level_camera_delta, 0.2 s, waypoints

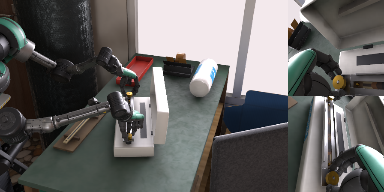R -62 760 1019, 0 100 0, 39 0 92, 25, tips 15 26 124, 25 67 125, 5 64 125, -10 41 56, -22 41 51. L -70 761 1330, 0 100 -1, -86 -1 -52, 25, tips 12 -26 124, 24 -67 125, 6 -65 125, -10 -41 56, -22 -42 51. Base. Camera 847, 0 50 86, 100 1 0

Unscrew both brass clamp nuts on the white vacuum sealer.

R500500499499519500511t500495500i500505500m500509500r500499504l500500503 L501500500500520500509t502505499i500496500m500494500r500501504l501502504
